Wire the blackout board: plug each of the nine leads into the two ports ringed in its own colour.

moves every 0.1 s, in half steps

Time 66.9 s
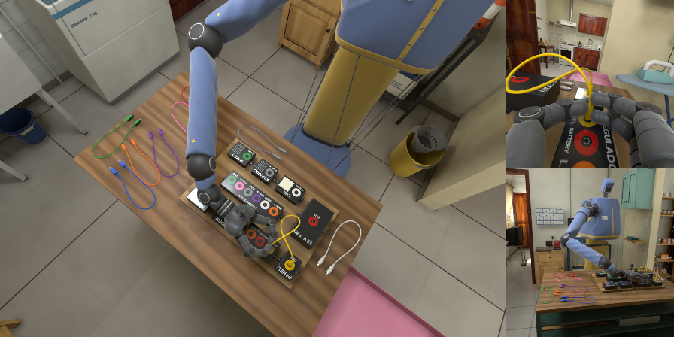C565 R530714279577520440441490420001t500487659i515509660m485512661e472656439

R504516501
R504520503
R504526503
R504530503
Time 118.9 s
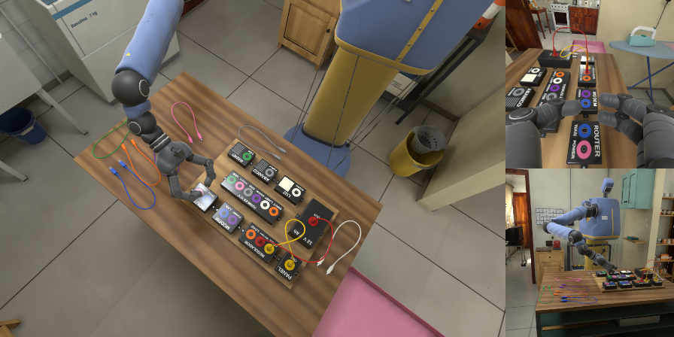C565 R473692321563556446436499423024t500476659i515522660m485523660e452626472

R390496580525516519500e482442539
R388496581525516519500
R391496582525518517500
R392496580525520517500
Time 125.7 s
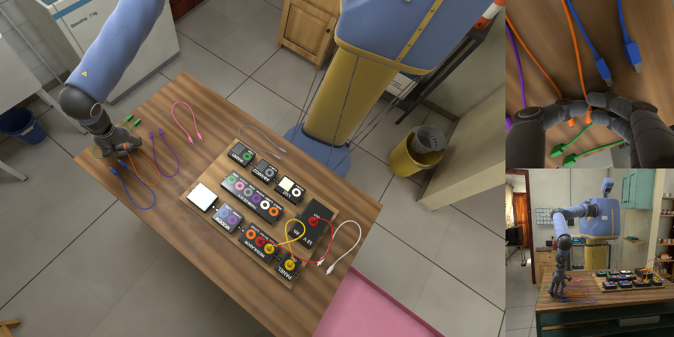C565 R392731372496599514405500470000t500487659i515504659m485511660e453602443

hold
R504496501
hold
hold
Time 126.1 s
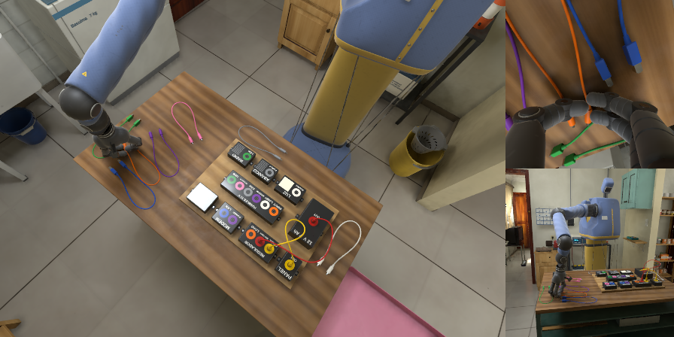C565 R392731372496599514405500470000t500487659i515504659m485511660e453602443

R504496503
Rm500484491
R504498503t500510493i500496496m500493495
R504500503t500496499i500511499m500505498
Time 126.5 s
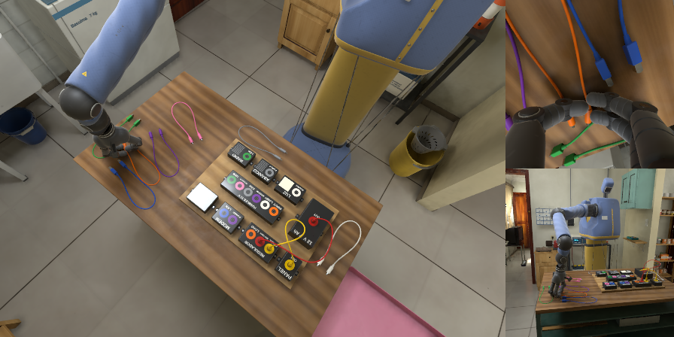C565 R392731372496599514405500470000t500486659i515504659m485512660e453602443

R504500503502500500500t500488500i500519501m500512500
Rt500487500i500521501m500513500
Rt500487501i500518502
Rt500491500i500514502m500504500
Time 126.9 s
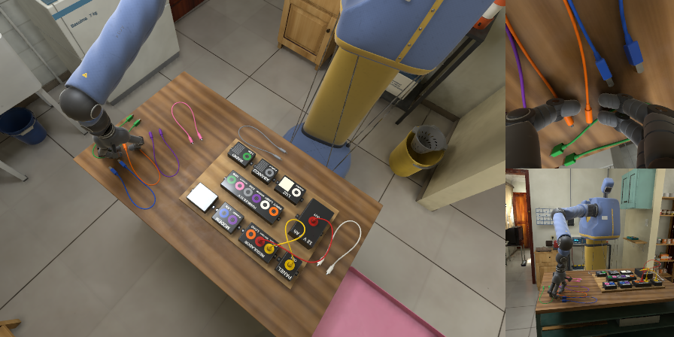C565 R392731372496599515405500470028t500473658i515523658m485524660e454602443

Rt500494501i500511503
Rt500497501
Rt500502500
Rt500507499i500503502m500498499
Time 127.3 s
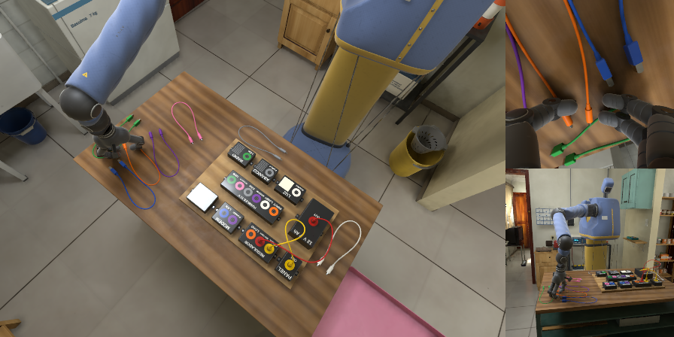C565 R392731372496599514405500469033t500471658i515528658m485525660e454602443

Rt500514495i500495499m500493497
Rt500519491i500488496m500486494
R504498503t500521489i500483494m500484492
R504494501t500492504i500501503m500506503
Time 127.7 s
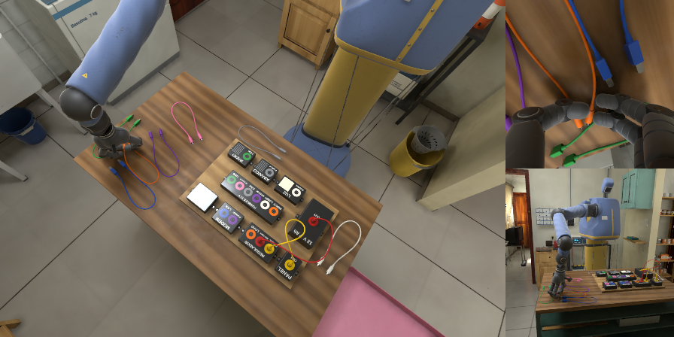C565 R392731372496599515405500470006t500488651i515518655m485516656e454602443

R504486503t500484508i500506505m500510504
R503478507t500481510m500512506
R499472516t500486507m500505502
R495462524t500498501
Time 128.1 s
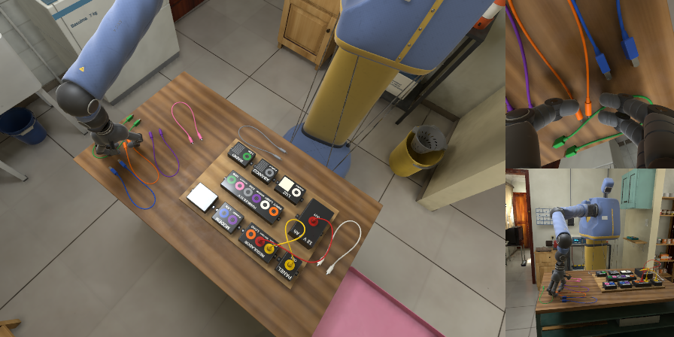C565 R391727374495599515405500470030t500471660i515524660m485524660e453600445

R494454531t500502499
R493456533
R494466527e498484510
R498478520e502488500
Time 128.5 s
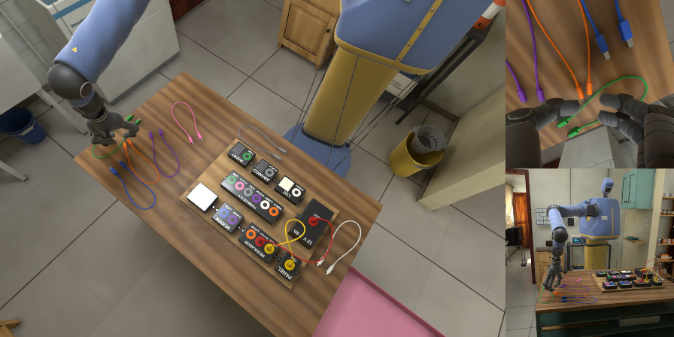C565 R390719380495599514405500470027t500474659i515524660m485524660e450595452

Re504498489
R504494503
hold
hold
hold
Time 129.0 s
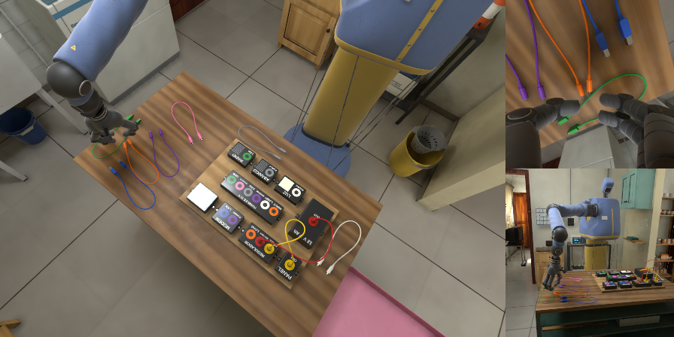C565 R389719380496599515405500470027t500474659i515524660m485524660e450594453

hold
hold
R504494503
hold
hold
